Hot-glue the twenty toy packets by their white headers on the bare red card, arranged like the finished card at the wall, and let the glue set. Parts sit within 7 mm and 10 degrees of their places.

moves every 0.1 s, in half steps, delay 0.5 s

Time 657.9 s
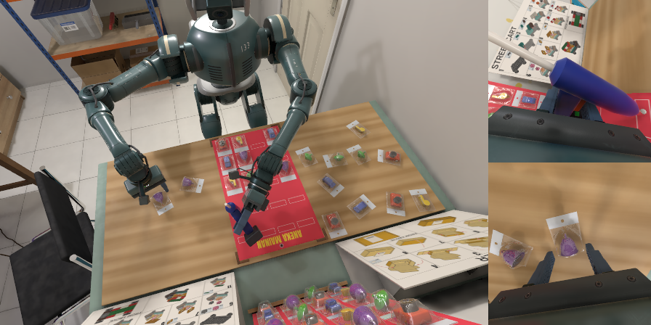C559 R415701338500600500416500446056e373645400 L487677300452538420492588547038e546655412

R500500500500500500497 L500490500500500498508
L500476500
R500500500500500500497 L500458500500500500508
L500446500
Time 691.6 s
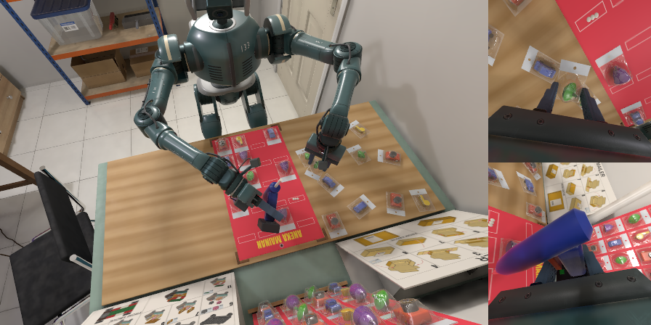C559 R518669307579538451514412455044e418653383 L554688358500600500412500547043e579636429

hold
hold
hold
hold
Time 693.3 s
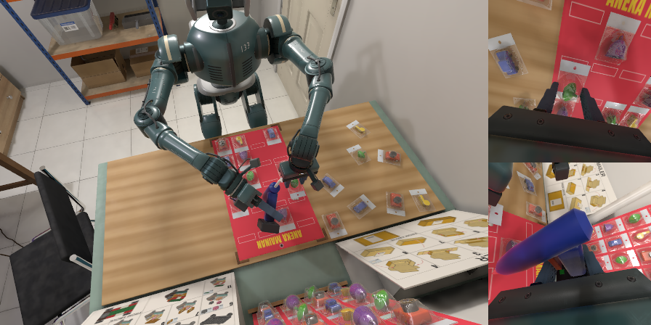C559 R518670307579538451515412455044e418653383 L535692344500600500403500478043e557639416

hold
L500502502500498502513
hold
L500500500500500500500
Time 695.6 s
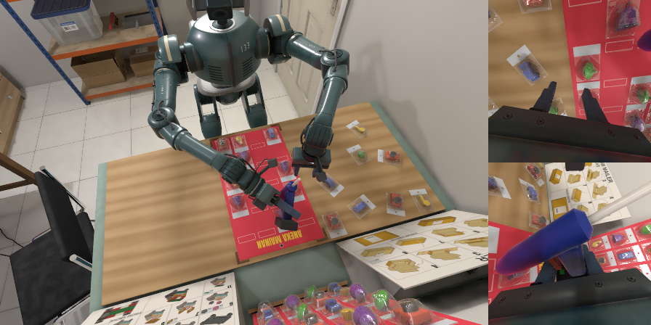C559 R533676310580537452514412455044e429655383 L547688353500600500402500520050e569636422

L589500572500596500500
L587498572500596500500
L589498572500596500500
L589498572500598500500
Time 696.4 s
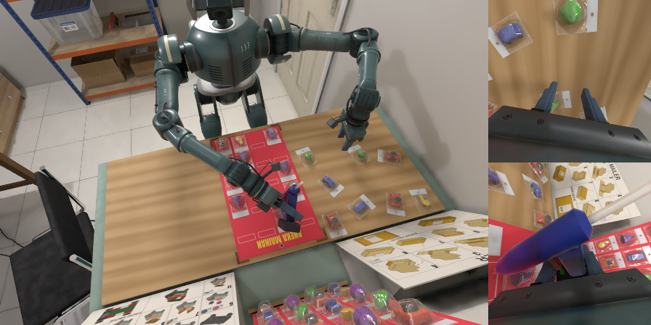C559 R534681310579537452514412455044e431658384 L585688385500600499506501600047e601640455

L533500529502540500500
L516500515502518500500
L505500503500506500500
L502500500
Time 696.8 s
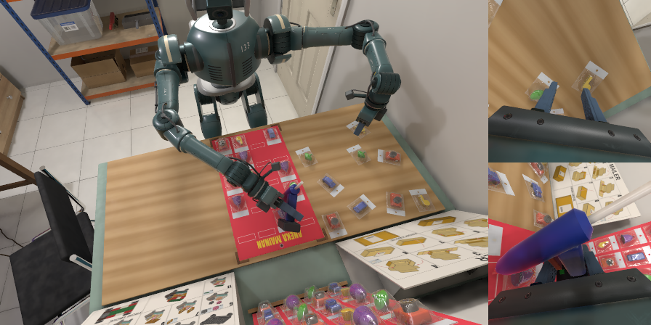C559 R534681310579537452514412455044e431658384 L604688400500600499569501573047e607643472

hold
hold
hold
R500500502500500500490 L500504498
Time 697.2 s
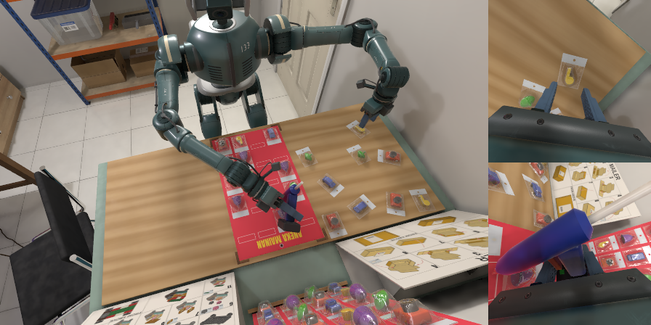C559 R534681310579537452514412455044e431658384 L610688405500600500585500553047e609645479

L500510498501500498500
R498498500500500500490 L500524500
R496498499500500500490 L498538500500500500500
R487498497500500500490 L499546502
R480500494500500500490 L500546502500500500490
R478500495500500500490 L500532502
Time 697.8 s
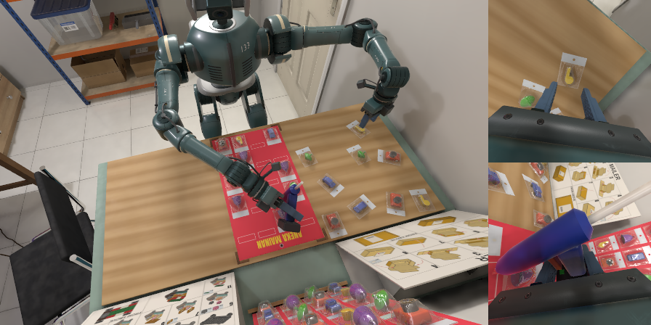C559 R534681310579537452514412455041e431658384 L610688405500600500585500553047e609645479

R483500496 L500518500
R489498498 L500508500
hold
hold
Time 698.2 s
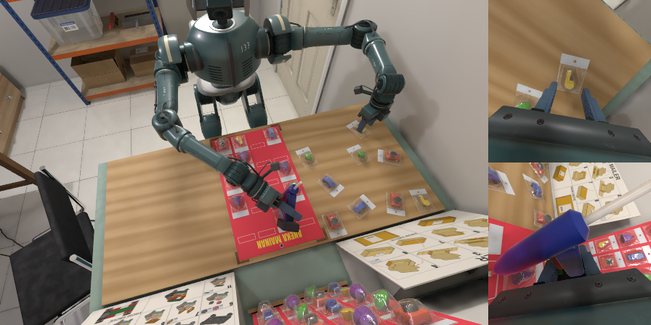C559 R533681310579537452515412455037e430658383 L610696405500600500585500553047e609647479

hold
hold
R500488500500500500508 L500500500500500500497
R500476500
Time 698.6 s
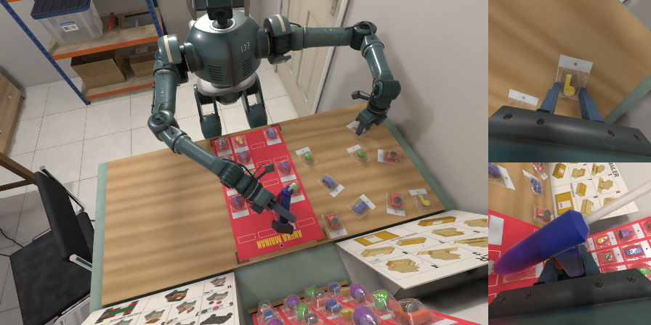C559 R529681309579537452515412455037e427659383 L610701405500600500585499553037e609648480

R500456502500500500508 L500500502500500500497
R500446502500500500508
R498454500 L500498500500500500497
R500474500500500500508
R500488500
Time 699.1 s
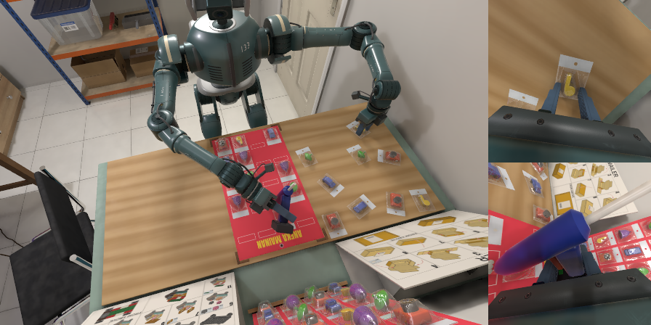C559 R529679309579537452515412455040e427658383 L610701405500600500585499553034e609648479

R500494502500500500508
L500500500500500500497
hold
R495500497 L500492500
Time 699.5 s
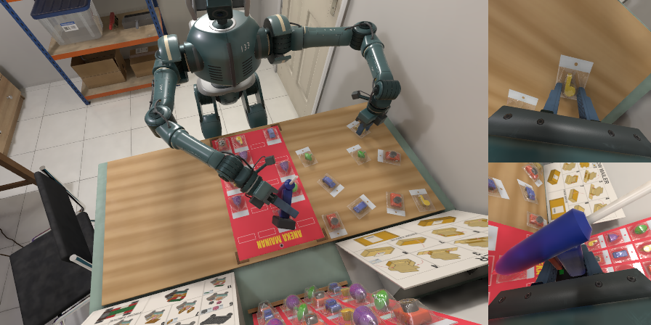C559 R529670309579538452515412455043e427653383 L610701405500600500585499553030e609648480

R490500492500502500500 L500478500
R473498482502506500500 L500456500
R456498471500510500500 L498444499500498500500
R442498462500512500500 L486452493500490500500
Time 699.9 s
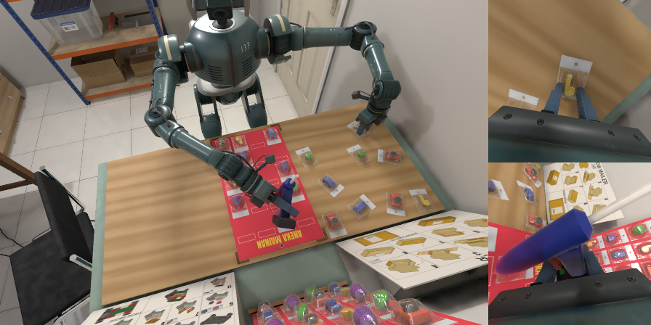C559 R529669309579538452515412455044e427652383 L610701405500600500585499553028e609648479

R432498456500514500500 L471472482500476500500e495482481
R425500452500516500500 L449488467500456500500
R426500454500516500500 L428496453500438500500
R438500461500514500500 L411500443502424500500
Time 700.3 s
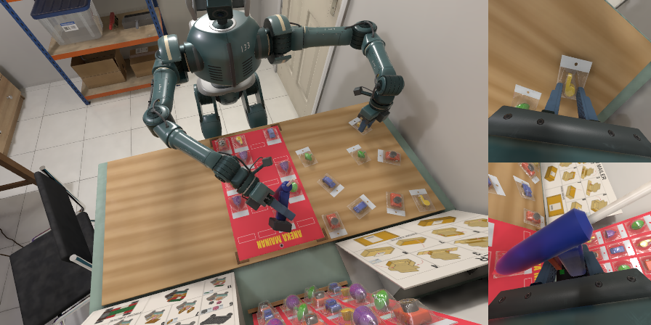C559 R525669306578538450513412454044e426652383 L610694405500600500585499553028e609647479

R452498470500510500500 L403500436502416500500
R471498480500506500500 L401500435500412500500e470478425
R488500493500504500500 L401500437500412500500
R498498499 L401500437500412498500
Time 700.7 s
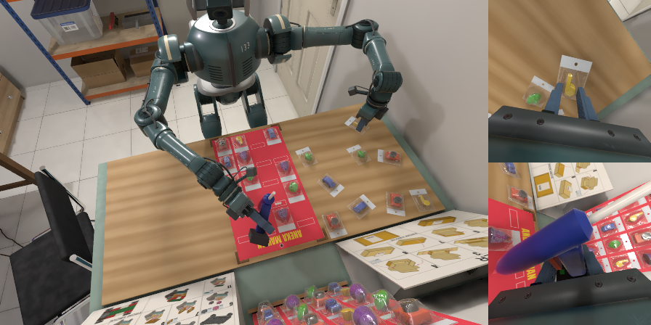C559 R510669297572538441508412453044e419652383 L602689400500600500569500572028e608644475

L401500435500412498500
L403500434498412500500
L401500437498412500500
L401500437500412500500e427484425
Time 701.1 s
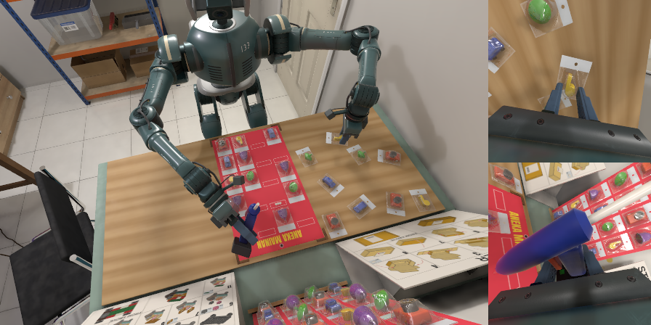C559 R501669291568538437505412453044e415652383 L581688386500600501514499599028e603640459

L401500437500412500500
L403498436500412498500
L403500436500412498500
L405500436500414498500
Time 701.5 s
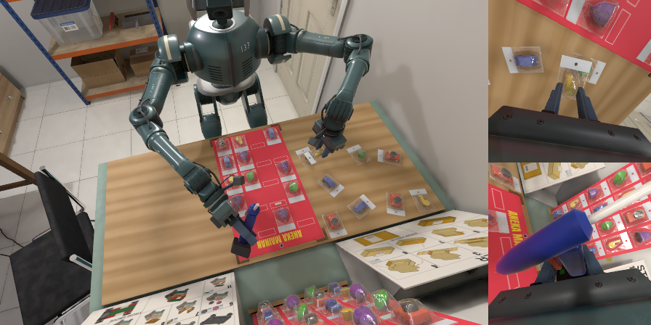C559 R501669291567538436505412453044e415652383 L560689372500600500451500587028e592637442

L410500441500420500500
L428498453498434500500
L447500467498452499500
L471500480500472498500
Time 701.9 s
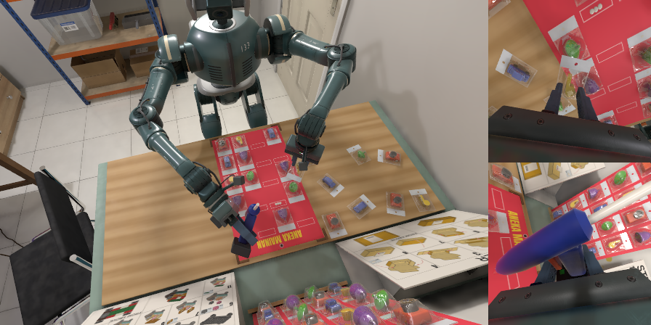C559 R501669291567538436505412453044e415652383 L538688358500600501408500539028e575634426

L488500491500488500500
hold
L500498500498500500500
hold
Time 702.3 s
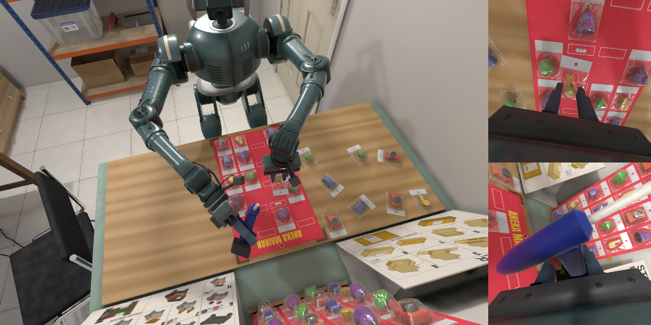C559 R501669291567538436505412453044e415652383 L520688347500600500401500486028e553636415

hold
hold
L503500493
L505504485
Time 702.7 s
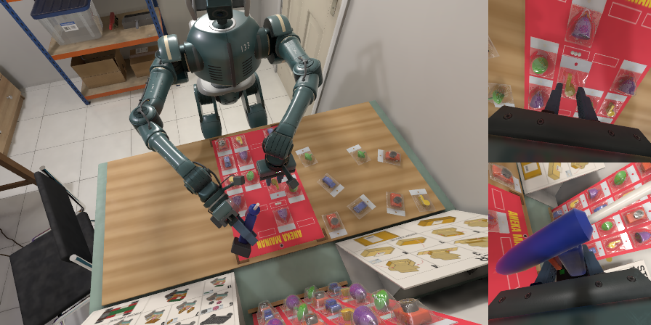C559 R501669291567538436505412453044e415652383 L518688345500600500403500477028e546637414

L505516485
L503528487
L501536494
L500542498
L502538500
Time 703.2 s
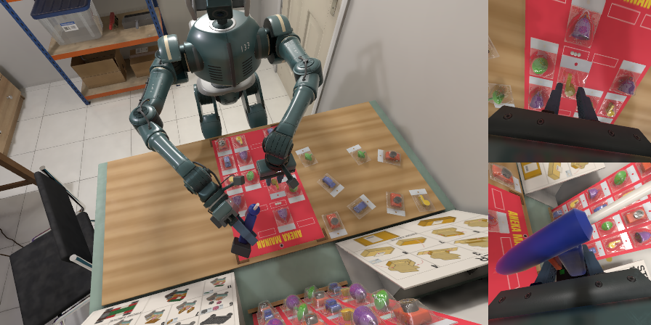C559 R501669291567538436505412453044e415652383 L518688344500600500403500477028e546637414

L500530500
L500518500
hold
hold
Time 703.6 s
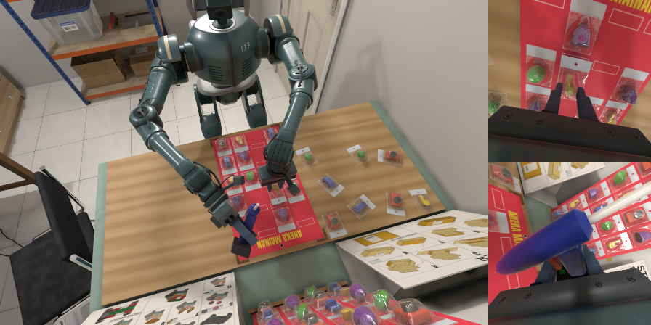C559 R501669291567538436505412453044e415652383 L518693341500600500403500477028e543641412

L500502500500500500515
hold
hold
hold
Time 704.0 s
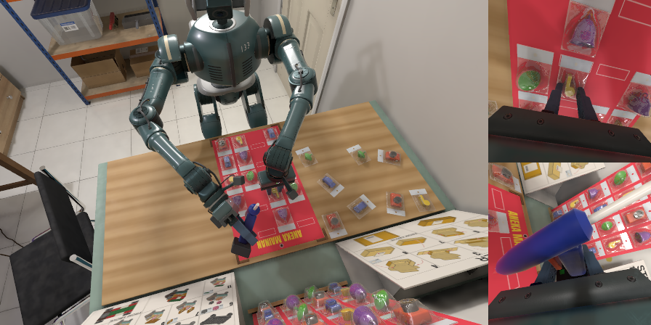C559 R501669291567538436505412453044e415652383 L518700341500600500403500477028e544644412

hold
hold
R502500500 L500490502
R507498496500504498500 L500478502
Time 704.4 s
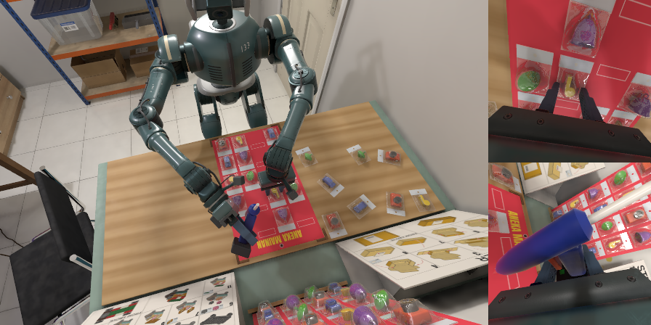C559 R501669291567538436505412453044e415652383 L519700341500600500403500477043e544644412

R522498489497512497500 L500456500
R534498480495518495500 L501442498498498500500
R540508476495522495500 L514452499494494499500
R540520476492522494500 L531472499487490497507
R533532484493516496500 L562488502477482491500
R521542491497512497500 L591496503466474485500e607458547
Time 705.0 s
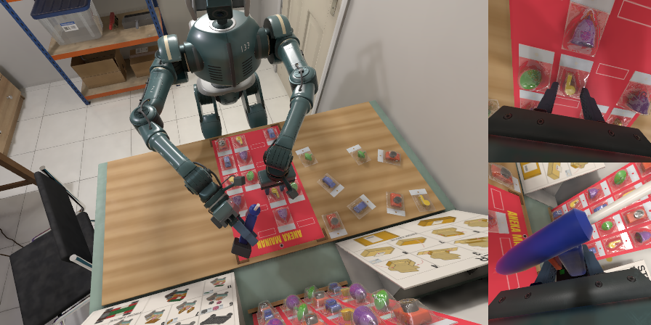C559 R502669290567537436504412453044e416652383 L519698342500600500403500477043e544643412

R507536494 L618498512459468481500e613454560
R502526500 L632496521456466479500e604458568
R498512500 L634496528460468477500
L622496531466470477500
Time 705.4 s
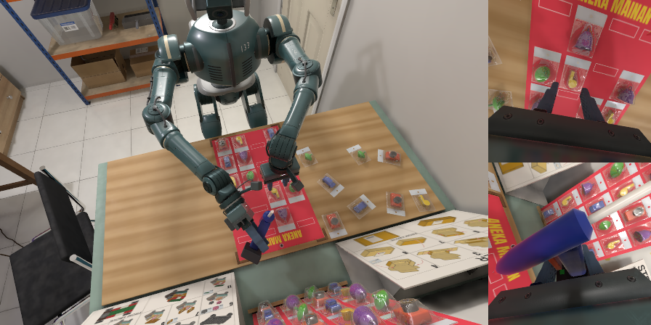C559 R510671286558531425494410458044e428650383 L522689341501600495404500473045e548637414

L590496526476478483500
L558498519485486489500
L527500510494494493500
L509500504
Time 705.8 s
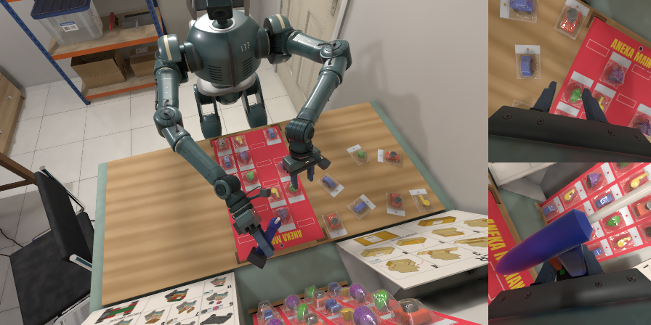C559 R513679284555529422490409459044e433655384 L546688343518593468412501452050e571628426

hold
hold
hold
R500500500500500500490 L500504500
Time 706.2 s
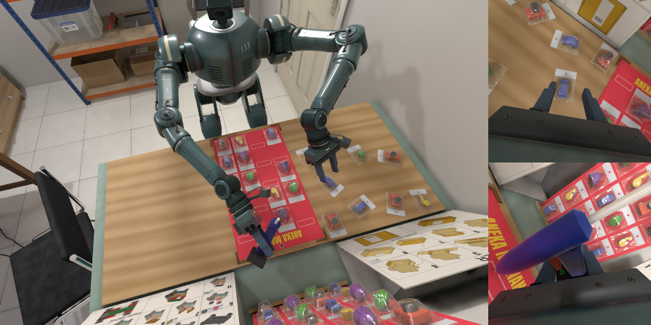C559 R513679285555529422490409459044e432656384 L566687349536582455422500438050e583625436

L500510500498500500500
L500524500
R498498500498500500490 L500538502
R489498498500500500490 L500544502
R478498495500500500490 L500544500500500500491
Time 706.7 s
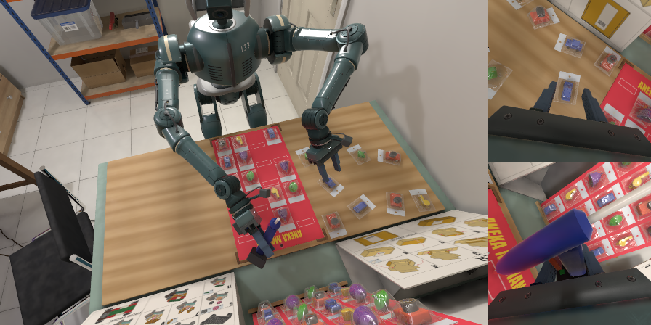C559 R513679284555529422490409459044e432655384 L567687349537581455422501437050e583625437

R476498495500500500490 L500530500
R483498496500500500490 L500516500
R491498498
R496498499
